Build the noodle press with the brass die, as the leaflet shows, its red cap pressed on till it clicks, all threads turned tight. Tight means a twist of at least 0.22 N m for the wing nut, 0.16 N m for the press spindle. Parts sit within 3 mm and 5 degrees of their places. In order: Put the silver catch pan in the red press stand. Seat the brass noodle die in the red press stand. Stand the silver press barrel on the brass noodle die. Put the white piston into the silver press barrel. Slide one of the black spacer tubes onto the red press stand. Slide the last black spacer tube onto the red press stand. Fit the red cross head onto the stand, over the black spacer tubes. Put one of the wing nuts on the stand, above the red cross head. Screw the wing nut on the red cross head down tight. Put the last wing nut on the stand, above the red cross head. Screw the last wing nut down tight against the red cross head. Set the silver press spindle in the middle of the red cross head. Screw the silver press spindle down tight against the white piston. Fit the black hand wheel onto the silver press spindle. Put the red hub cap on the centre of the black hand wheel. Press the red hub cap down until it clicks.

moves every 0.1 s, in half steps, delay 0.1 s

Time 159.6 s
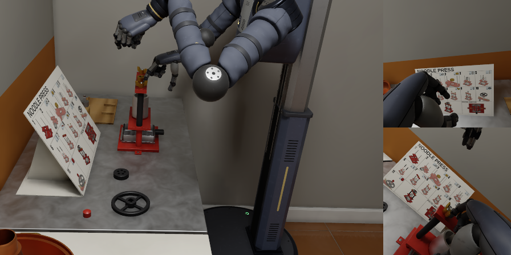C525 R482620590475597495406474479052t515502624i513593625m506544574r490541566l479539560e507611672 L457581566481591537589500546018t515476624i515430625m506457574r490460566l478461559e520583500

R496500471
R488500474i502500500e488492479
R479500479i502502500
R473500487i502504500
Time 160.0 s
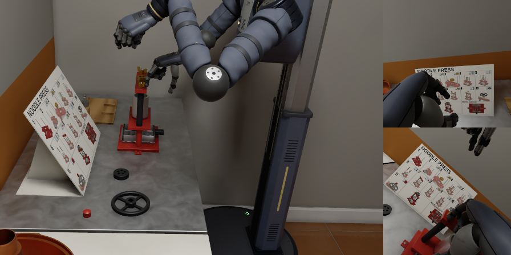C525 R481620584475597495406474479049t515502624i515586626m506544574r490541566l479539560e506610666 L457581565480591537589500546018t515476624i515430625m506457574r490460566l478461559e520583500

R471500495i501505500
R471500506i501506500
R472500515i500507499
R481500522
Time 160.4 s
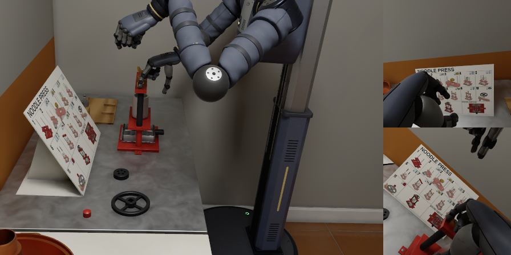C525 R476620583475597495406475479049t515502624i516588626m506544574r490541566l479539560e505609667 L457581565480591537589500546018t515476624i515430625m506457574r490460566l478461559e520583500

R488500525i499506499
R497500530i498504499
R506500529
R512500526
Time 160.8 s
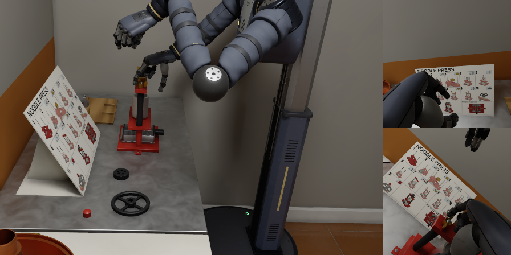C525 R474620588475597494406474479052t515502624i517594625m506544574r490541566l479539560e504609672 L457581565481591537589500546018t515476624i515430625m506457574r490460566l478461559e520583500

R519500520i498499500
R528502511i498497500e505502507
R532502502i498496501
R529500494i499495501
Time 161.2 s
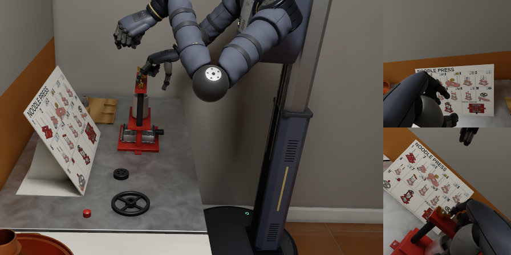C525 R477620592475597494406474479054t515502624i515597624m506544574r490541566l479539560e506609676 L457581565481591537589500546018t515476624i515430625m506457574r490460566l478461559e520583500

R523500489i500493501
R518500486i501491501
R513500486i502492501
Ri503492502
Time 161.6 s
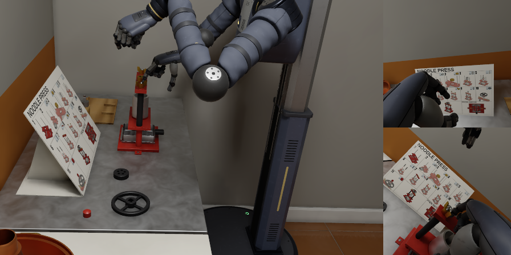C525 R481620591475597495406474479053t515502624i513595624m506544574r490541566l479539560e507610673 L457581566481591537589500546018t515476624i515430625m506457574r490460566l478461559e520583500

R507500495
Ri503492502
Ri504493501
R504500491
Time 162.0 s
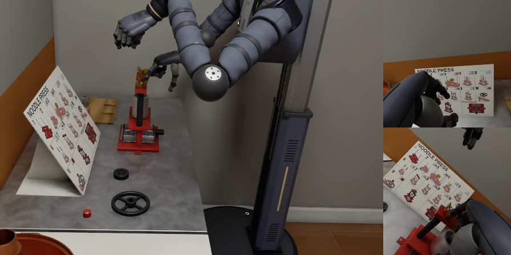C525 R482620591475597495405474480051t515502624i513592625m506544574r490541566l479539560e507611672 L457581566481591537589500546018t515476624i515430625m506457574r490460566l478461559e520583500

R505500485
R506500478
R506500474
R502500472i504497501
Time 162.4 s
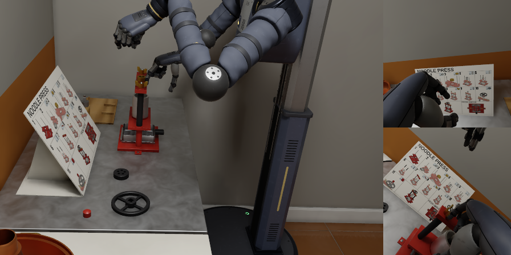C525 R482620589475597495405474480050t515502624i514589625m506544574r490541566l479539560e507611670 L457581566481591537589500546018t515476624i515430625m506457574r490460566l478461559e520583500

R499500470i505498501
R499502470i507500501
R500502473i507502501
Ri508504500
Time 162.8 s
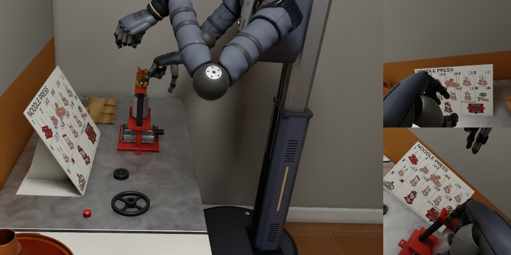C525 R482620587474597495405474482048t515502624i512586626m506544574r490541566l479539560e507611667 L457581567480591537589500546018t515476624i515430625m506457574r490460566l478461559e520583500

R502502474i509505500 L499504488
Ri509506500
R503502481i510508500
R505500498i511508500
